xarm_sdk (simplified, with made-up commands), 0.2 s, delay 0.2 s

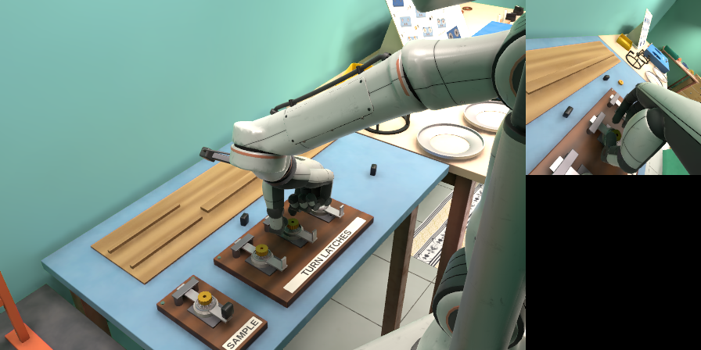R 448 105 42, 0 0 -100, 57 -82 0, 10, tips 25 43 155, 25 88 157, 9 61 105, -14 57 94, -30 55 84. Base. Camera -288 490 736, 75 -34 -57, -44 -90 -4
arm.set_servo_cartesian([447.7, 104.6, 42.0, 180.0, 0.3, 34.6])
arm.set_gripper_position(63)
arm.move_thumb(24.8, 43.3, 155.0)
arm.move_index(24.9, 87.9, 156.6)
arm.move_middle(9.1, 61.4, 105.0)
arm.move_ring(-14.0, 57.4, 93.7)
arm.move_little(-30.5, 55.4, 84.4)
base.move(0.0, 0.0, 0.0)

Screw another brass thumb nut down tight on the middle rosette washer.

arm.set_servo_cartesian([435.4, 116.9, 41.5, 180.0, 0.1, 34.6])
arm.set_gripper_position(47)
arm.move_thumb(24.9, 46.1, 154.5)
arm.move_index(25.0, 87.8, 156.4)
arm.move_middle(8.9, 61.6, 104.4)
arm.move_ring(-14.1, 57.4, 93.8)
arm.move_little(-29.6, 55.0, 83.7)
base.move(0.1, -0.2, 0.0)
